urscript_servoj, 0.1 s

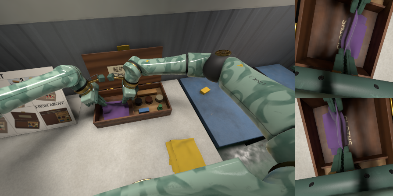R joints 89 14 -99 80 -106 69 -46, 508 33 885, -1 36 -93, 100 1 -1, 3. L joints 81 39 -87 92 112 -80 -17, 512 138 885, 0 -32 -95, -100 0 0, 4. Torso joints 320. Base. Head -12 52. Camera 147 -15 1349, 60 -13 -79, -21 -98 0
servoj([1.5452, 0.2426, -1.7273, 1.3895, -1.8486, 1.2006, -0.7995]) # right
rq_move(248) # right
servoj([1.4127, 0.6820, -1.5212, 1.6016, 1.9462, -1.4003, -0.2979]) # left
rq_move(245) # left
set_torso([0.320])
set_base([0.000, 0.000, 0.0000])
set_head([-0.2100, 0.9088])

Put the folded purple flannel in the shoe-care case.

servoj([1.5028, 0.1898, -1.7269, 1.2283, -1.8151, 1.1866, -0.9129]) # right
rq_move(255) # right
servoj([1.3752, 0.6173, -1.5068, 1.4521, 1.9344, -1.3823, -0.3933]) # left
rq_move(255) # left
set_head([-0.2086, 0.9085])
